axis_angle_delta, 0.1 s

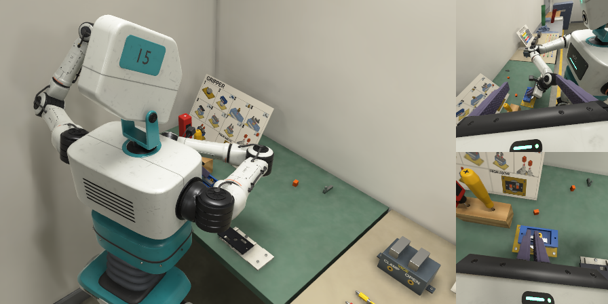R 421 31 114, 59 -17 -79, -28 -96 0, 8. L 350 206 462, 7 -86 -50, -100 -8 1, 128. Base. Camera -569 -616 1068, 71 39 -59, 51 -86 4

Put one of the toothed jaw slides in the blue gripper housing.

right position: 0.0 0.0 -0.2; rotation: 0.11 0.99 0.08 0.4; gripper: 0.0
left position: 0.0 0.0 0.0
base: 0.0 0.0 0.0
